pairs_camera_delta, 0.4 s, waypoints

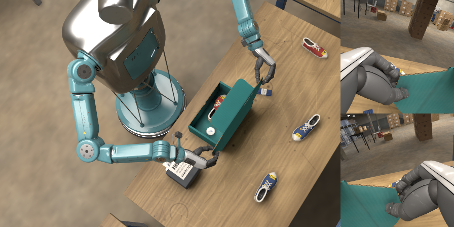R 174 153 1420, 73 -31 60, 58 75 -32, 10, tips 16 34 124, 21 60 125, 4 57 125. L 383 -137 1489, -18 93 31, -95 -25 20, 4, tips 15 -37 125, 22 -55 126, 4 -56 126. Base. Camera 2398, -12 -31 -94

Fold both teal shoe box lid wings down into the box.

R: position x=-3 y=-3 z=+3 rotation rx=-0.2 ry=+0.2 rz=+1.5 grip=-7 thumb thumb_x=+0 thumb_y=+1 thumb_z=+0 index index_x=+0 index_y=-7 index_z=+0 middle middle_x=+0 middle_y=-2 middle_z=+0 | L: position x=-4 y=-1 z=+2 rotation rx=+0.1 ry=-0.3 rz=-2.0 grip=-4 thumb thumb_x=+2 thumb_y=-17 thumb_z=-7 index index_x=-1 index_y=+12 index_z=-6 middle middle_x=+1 middle_y=+9 middle_z=-4 | base forward=+0 left=+0 turn_left=+0.0
